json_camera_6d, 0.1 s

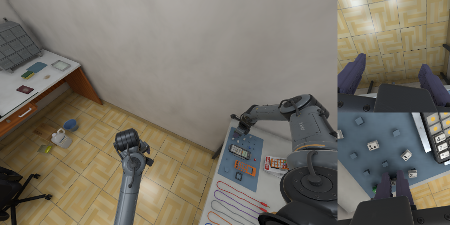R 477 158 992, 0 58 81, -69 59 -42, 12. L -141 215 652, 0 58 82, 74 -55 39, 94. Base. Camera 1730, 0 -58 -82
{"right": {"position": [0.477, 0.158, 0.992], "rotation": [0.723, 0.562, -0.401, -0.690, 0.589, -0.419], "gripper": 0.012}, "left": {"position": [-0.141, 0.215, 0.652], "rotation": [-0.676, -0.602, 0.425, 0.737, -0.552, 0.390], "gripper": 0.094}, "base": [0.000, 0.000, 0.000]}

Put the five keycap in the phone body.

{"right": {"position": [0.477, 0.156, 0.990], "rotation": [0.724, 0.562, -0.400, -0.690, 0.590, -0.419], "gripper": 0.009}, "left": {"position": [-0.141, 0.215, 0.652], "rotation": [-0.676, -0.602, 0.425, 0.737, -0.552, 0.390], "gripper": 0.094}, "base": [0.000, 0.000, 0.000]}
